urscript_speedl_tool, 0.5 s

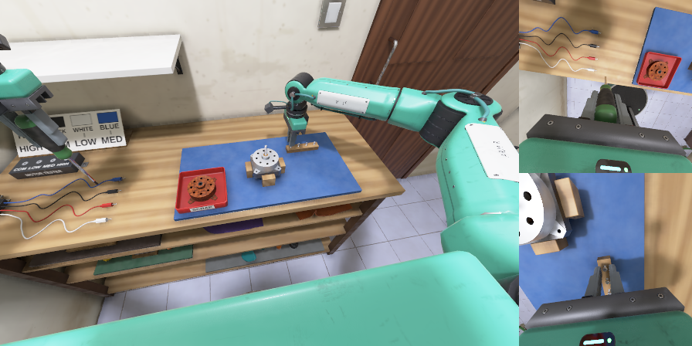R 122 484 564, 0 100 0, -18 0 98, 15. L -418 246 293, 0 100 0, 99 0 16, 29. Base. Head -10 50. Camera 548, 0 77 64, 100 0 0

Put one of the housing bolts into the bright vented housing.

speedl(in_tool([0.001, 0.000, 0.023, 0.00, 0.00, 0.00]), a=5) # right
rq_move(220) # right
speedl(in_tool([0.000, 0.000, 0.000, 0.00, 0.00, 0.00]), a=5) # left
rq_move(255) # left
set_base([0.000, 0.000, 0.000])
set_head([0.00, 0.00])
